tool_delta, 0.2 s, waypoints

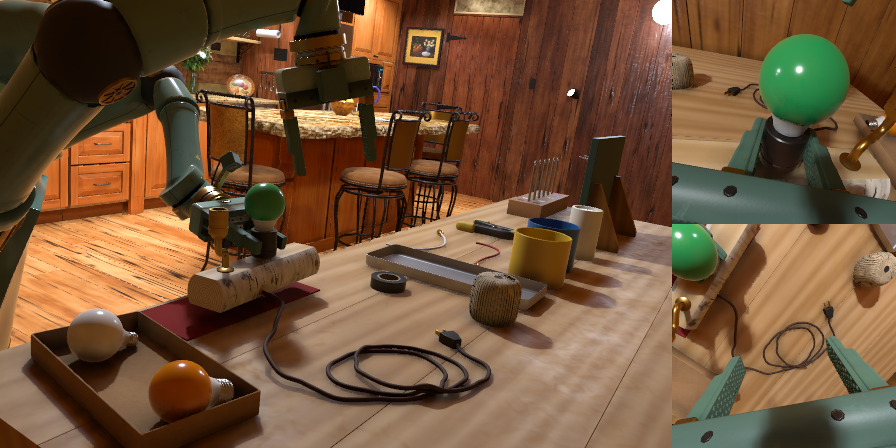R 10 101 789, 25 97 5, 92 -25 31, 86. L -77 248 878, 73 16 -67, -68 3 -73, 38. Camera 345, 2 23 97, 99 -11 0

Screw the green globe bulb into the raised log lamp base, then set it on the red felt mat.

R464488501500500500500 L473520485495497498462
